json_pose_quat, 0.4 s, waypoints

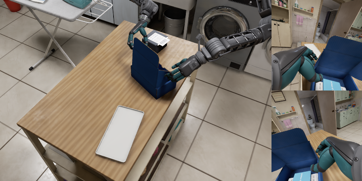R 483 -170 1009, 54 50 -68, 67 -74 0, 45, tips 15 17 125, 19 79 124, 4 76 125, -13 76 122. L 584 37 1006, -8 -72 -69, -99 11 0, 50, tips 15 -18 124, 21 -88 125, 4 -77 125, -12 -77 122. Base. Camera 1414 238 1837, -59 -28 -76, -41 91 -1
{"right": {"position": [0.483, -0.170, 1.009], "rotation": [0.146, -0.853, -0.331, -0.376], "gripper": 0.045, "thumb": [0.015, 0.017, 0.125], "index": [0.019, 0.079, 0.124], "middle": [0.004, 0.076, 0.125], "ring": [-0.013, 0.076, 0.122]}, "left": {"position": [0.584, 0.037, 1.006], "rotation": [0.293, 0.612, -0.685, 0.265], "gripper": 0.050, "thumb": [0.015, -0.018, 0.124], "index": [0.021, -0.088, 0.125], "middle": [0.004, -0.077, 0.125], "ring": [-0.012, -0.077, 0.122]}, "base": [0.000, 0.000, 0.000]}

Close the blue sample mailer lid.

{"right": {"position": [0.493, -0.242, 1.012], "rotation": [0.182, -0.810, -0.454, -0.323], "gripper": 0.044, "thumb": [0.015, 0.018, 0.125], "index": [0.020, 0.076, 0.125]}, "left": {"position": [0.649, 0.073, 1.010], "rotation": [0.305, 0.521, -0.771, 0.202], "gripper": 0.044, "index": [0.021, -0.077, 0.125], "middle": [0.003, -0.077, 0.125]}}
